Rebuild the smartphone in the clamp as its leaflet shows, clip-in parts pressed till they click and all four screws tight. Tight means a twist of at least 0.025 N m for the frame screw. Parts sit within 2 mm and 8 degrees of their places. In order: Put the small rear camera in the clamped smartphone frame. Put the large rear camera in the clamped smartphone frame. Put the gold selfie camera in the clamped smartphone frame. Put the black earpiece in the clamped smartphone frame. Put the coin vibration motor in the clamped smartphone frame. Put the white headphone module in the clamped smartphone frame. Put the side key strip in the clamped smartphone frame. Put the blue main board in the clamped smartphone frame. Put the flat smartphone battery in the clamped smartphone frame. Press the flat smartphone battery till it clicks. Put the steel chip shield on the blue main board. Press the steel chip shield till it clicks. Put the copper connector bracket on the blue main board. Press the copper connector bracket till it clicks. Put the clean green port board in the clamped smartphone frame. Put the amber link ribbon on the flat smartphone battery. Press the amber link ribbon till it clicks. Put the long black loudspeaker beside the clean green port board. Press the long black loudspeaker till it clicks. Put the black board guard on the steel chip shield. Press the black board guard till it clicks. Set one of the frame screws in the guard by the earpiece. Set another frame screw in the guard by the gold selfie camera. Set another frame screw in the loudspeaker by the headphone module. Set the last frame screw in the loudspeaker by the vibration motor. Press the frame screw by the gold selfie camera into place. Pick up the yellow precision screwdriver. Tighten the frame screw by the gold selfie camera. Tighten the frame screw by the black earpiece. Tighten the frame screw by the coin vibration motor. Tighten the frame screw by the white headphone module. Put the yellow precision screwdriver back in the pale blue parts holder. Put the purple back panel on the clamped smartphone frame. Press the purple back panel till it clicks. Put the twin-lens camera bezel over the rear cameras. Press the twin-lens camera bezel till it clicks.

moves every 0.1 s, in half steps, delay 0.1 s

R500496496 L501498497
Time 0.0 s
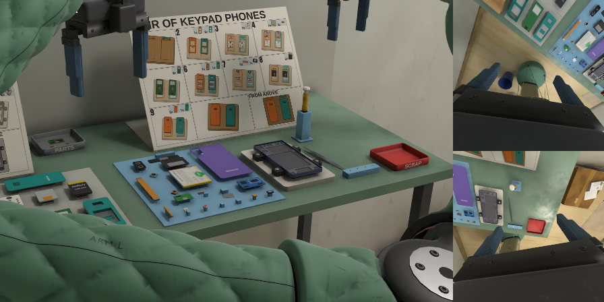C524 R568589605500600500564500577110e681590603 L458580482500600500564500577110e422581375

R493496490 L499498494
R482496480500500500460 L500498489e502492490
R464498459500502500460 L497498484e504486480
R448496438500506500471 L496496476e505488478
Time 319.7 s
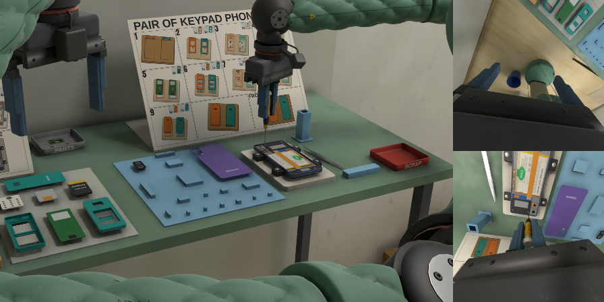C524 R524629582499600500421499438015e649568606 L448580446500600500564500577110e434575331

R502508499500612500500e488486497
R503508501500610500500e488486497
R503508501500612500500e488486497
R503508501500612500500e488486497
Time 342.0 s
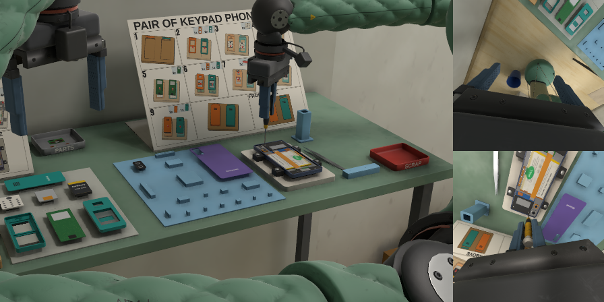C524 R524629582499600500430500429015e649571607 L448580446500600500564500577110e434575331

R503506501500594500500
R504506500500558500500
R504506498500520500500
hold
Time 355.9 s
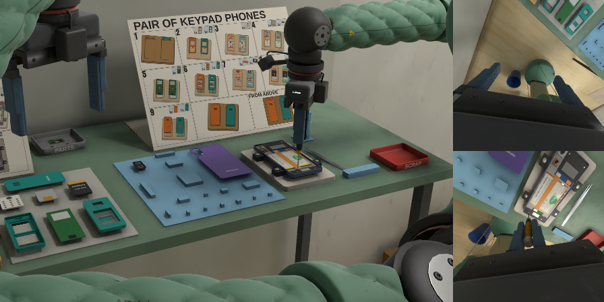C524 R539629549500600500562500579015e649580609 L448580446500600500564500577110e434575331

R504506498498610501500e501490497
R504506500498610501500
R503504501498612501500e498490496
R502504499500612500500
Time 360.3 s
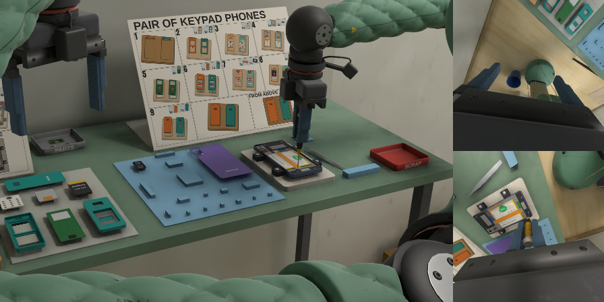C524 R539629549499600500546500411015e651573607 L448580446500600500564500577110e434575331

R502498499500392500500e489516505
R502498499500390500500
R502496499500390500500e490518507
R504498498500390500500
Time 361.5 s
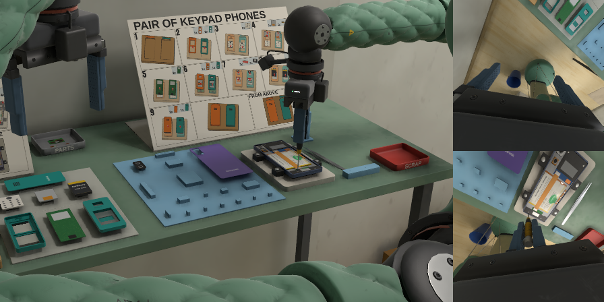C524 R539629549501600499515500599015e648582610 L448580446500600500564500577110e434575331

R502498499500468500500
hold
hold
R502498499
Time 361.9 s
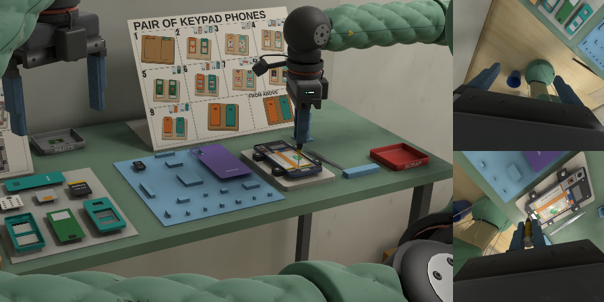C524 R539629549501600500491500600015e648583610 L448580446500600500564500577110e434575331

R502500499
hold
R502502499
hold
hold
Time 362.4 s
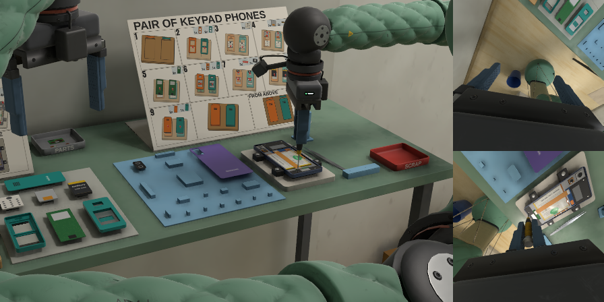C524 R539629549501600500491500600015e648583610 L448580446500600500564500577110e434575331

R503496501
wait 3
R502498499
R502500499
hold
hold
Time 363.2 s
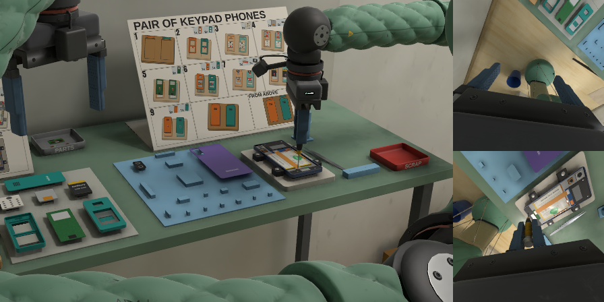C524 R539629549501600500491500600015e648583610 L448580446500600500564500577110e434575331

R502500499
R502502499
R502504499500506500500
R502506499500546500500e496498500
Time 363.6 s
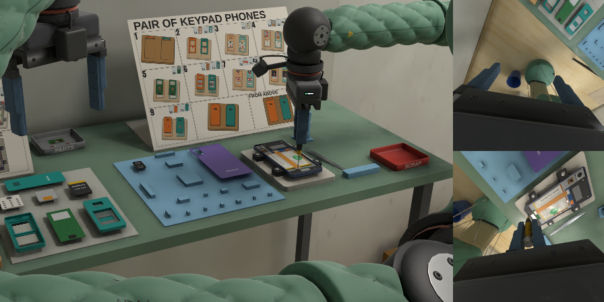C524 R539629549501600500497500600015e648583610 L448580446500600500564500577110e434575331

R502504499501588502500
R502504499501608502500e501490497
R502506499500612500500
R502504499500612500500e502488499
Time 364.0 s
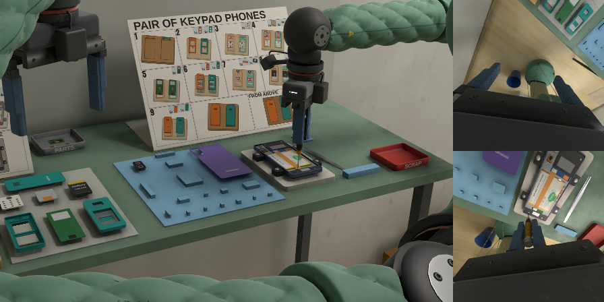C524 R539629549501600500562500578015e649581610 L448580446500600500564500577110e434575331

R504504498498610501500
R504504498499612503500e503490497
R504504500500610500500
R502504499500610500500e497490499
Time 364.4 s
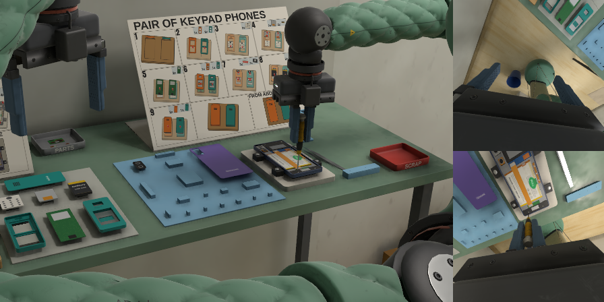C524 R539629549500600499600500496015e650578609 L448580446500600500564500577110e434575331

R502504499500612500500
R502504499500610500500e497486497
R504504498500612500500
R504504498501614502500e498486496
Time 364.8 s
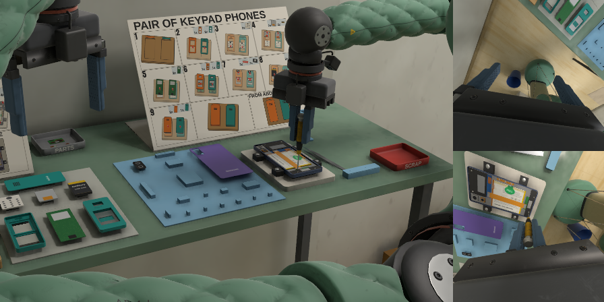C524 R539629549499600500563501423015e651574608 L448580446500600500564500577110e434575331

R504504498501612502500
R502504499498610501500e497486497
R502504499498612501500
R502504499500608500500e492486497
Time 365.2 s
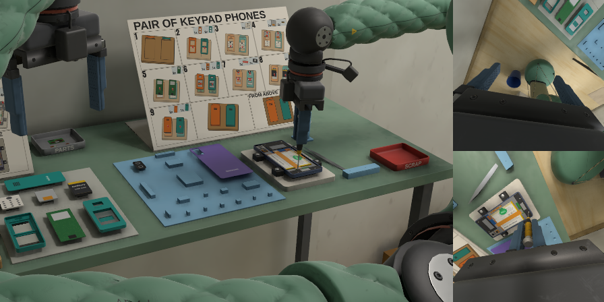C524 R539629549499600500496500400015e651570607 L448580446500600500564500577110e434575331

R502504499500612500500
R502504499501612502500e494484496
R502504499501612502500
R504504498499610503500e495482494
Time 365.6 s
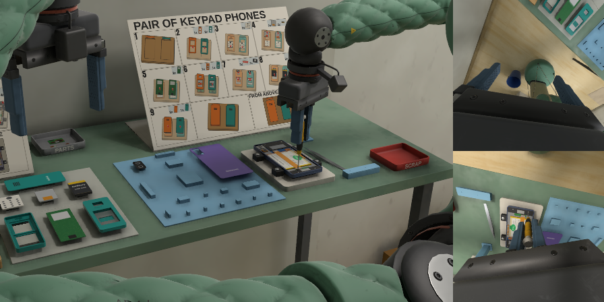C524 R539629549500600502423501436015e651566605 L448580446500600500564500577110e434575331

R503504501499610503500
R503504501498610501500e493482494
R502504499500610500500
R504504498500612500500e490480493
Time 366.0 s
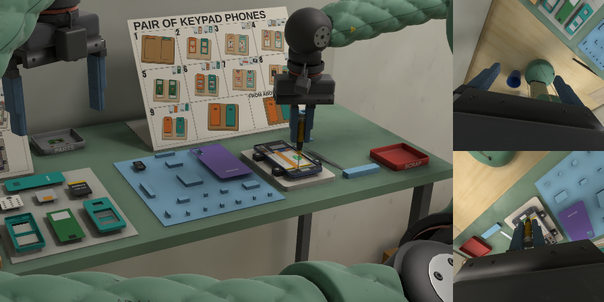C524 R539629549500600502403500525015e651562604 L448580446500600500564500577110e434575331

R504504498500612500500
R504504498498610501500e494482492
R504504500498578501500
R503504501500534500500
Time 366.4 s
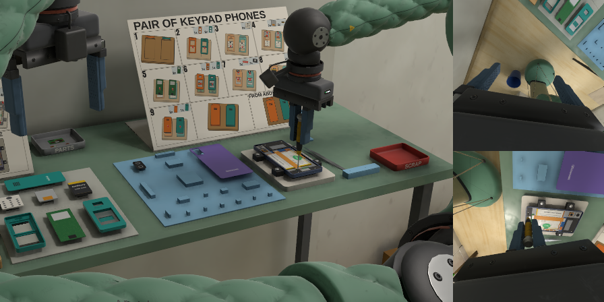C524 R539629549501600501439500579015e652557602 L448580446500600500564500577110e434575331

hold
hold
R504498500501500502500
R504494500501492502500
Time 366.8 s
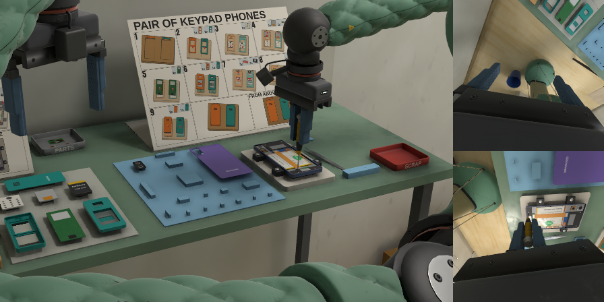C524 R539629549501600501440500580015e652557602 L448580446500600500564500577110e434575331

R502494499501452502500
R502494499500412500500e491518509
R502498499500396500500
R502496499500390500500e492522510
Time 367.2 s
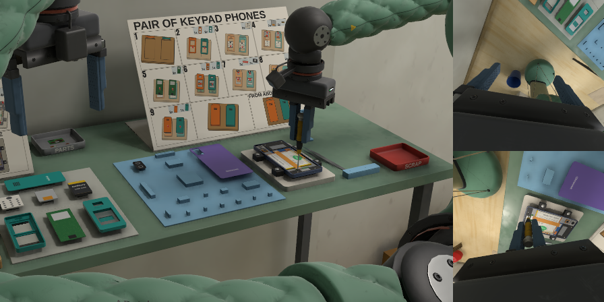C524 R539629549499600501406499535015e652561603 L448580446500600500564500577110e434575331

R504498498500390500500
R504498498500390500500e493520508
R502500499500392500500
R502498499500390500500e493520508
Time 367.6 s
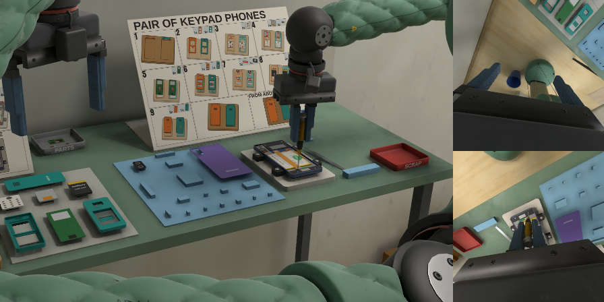C524 R539629549499600501411499455015e652565605 L448580446500600500564500577110e434575331

R502498499500388500500
R502498499500390500500e491522509
R503498501500390500500
R503498501500390500500e492518506
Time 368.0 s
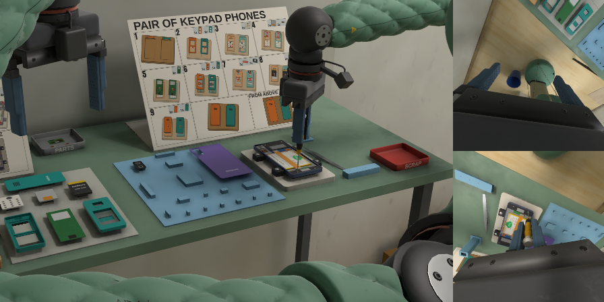C524 R539629549499600500475500403015e652570606 L448580446500600500564500577110e434575331

R504498498500392500500
R503496497500390500500e490518507
R502498499500392500500
R502498499500390500500e490518507
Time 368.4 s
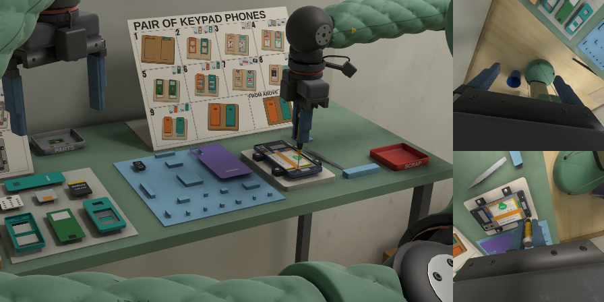C524 R539629549499600500555500416015e651574608 L448580446500600500564500577110e434575331

R502500499500390500500
R502498499500388500500e487516506
R503498501499390498500
R502496499500392500500e489514505
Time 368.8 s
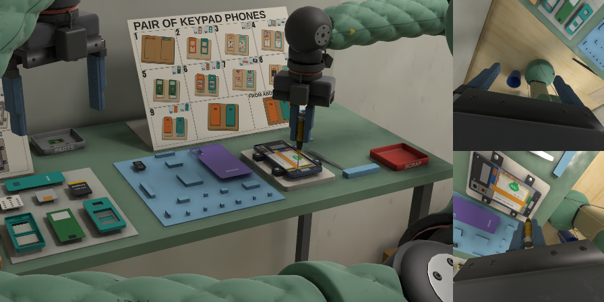C524 R539629549500600499599500484015e650577609 L448580446500600500564500577110e434575331

R504498498500388500500
R502498499500390500500e489516505
R502498499500390500500
R502498499500390500500e489516505
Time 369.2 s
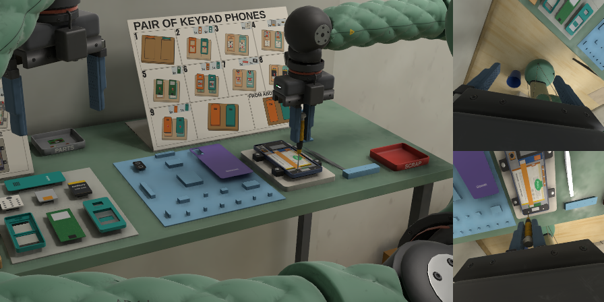C524 R539629549500600500578500563015e649580609 L448580446500600500564500577110e434575331

R503498501502390499500
R502498499502388499500e489512505
R502498499500392500500
R502498499500422500500
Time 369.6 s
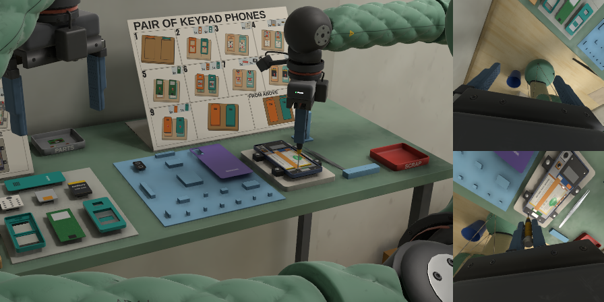C524 R539629549500600501505499600015e648583610 L448580446500600500564500577110e434575331

R502498499500468500500
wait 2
R502498499
R502500499
R502502499
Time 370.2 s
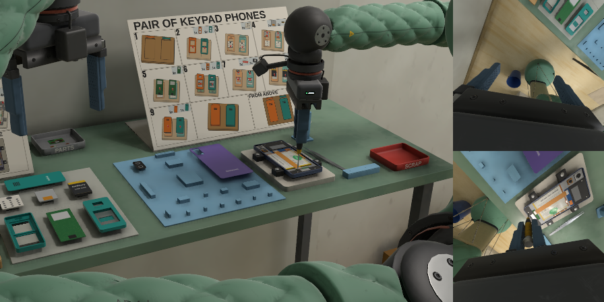C524 R539629549500600501491499600015e648584610 L448580446500600500564500577110e434575331

R502502499
hold
hold
R502502499
R502506499500508500500
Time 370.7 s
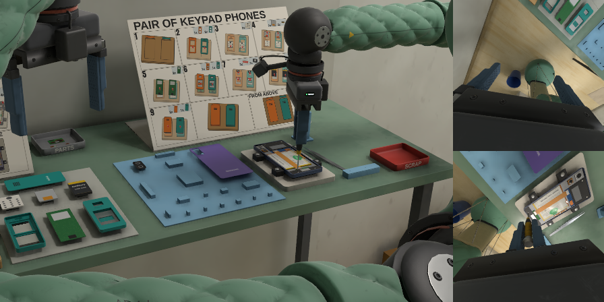C524 R539629549500600501491499600015e648584610 L448580446500600500564500577110e434575331

R503506501500546500500e497494499
R503506501500588500500
R504506500500606500500e499492498
R504506500500610500500
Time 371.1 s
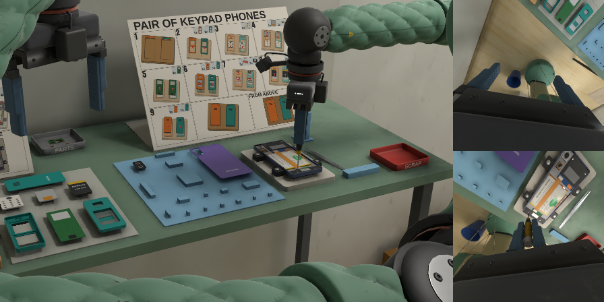C524 R539629549501600500544499590015e648582610 L448580446500600500564500577110e434575331

R504506498498612501500e498488496
R504506498498612501500
R504506498500614500500
R503506501500612500500e499492498
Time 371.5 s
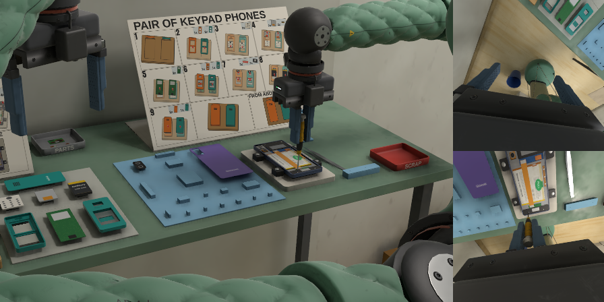C524 R539629549500600500596500527015e649579609 L448580446500600500564500577110e434575331

R503506501500610500500
R504504498500612500500e499488498
R504506498500612500500
R502506499500612500500e499486498
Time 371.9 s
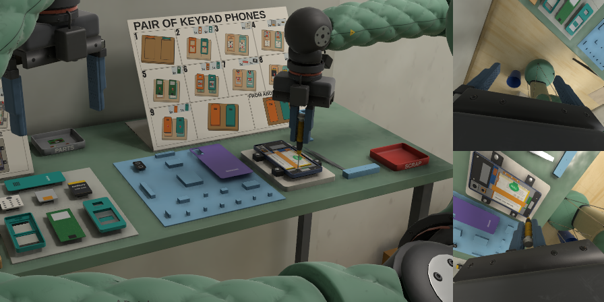C524 R539629549500600499578500438015e650576608 L448580446500600500564500577110e434575331

R502504499498612501500
R502506499500610500500e497486497
R504506498501612502500
R504504498501612502500e497490497
